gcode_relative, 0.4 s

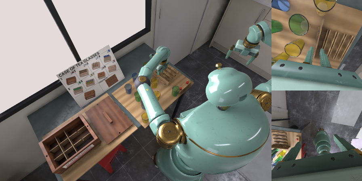R 341 -361 317, 1 0 -100, -74 -67 -1, 110. L 576 24 104, 0 0 -100, 37 -93 0, 22. Base. Camera -73 417 1066, 50 -14 -85, -35 -94 -5

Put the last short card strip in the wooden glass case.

T2 G91 G1 X1.4 Y2.1 Z-35.9
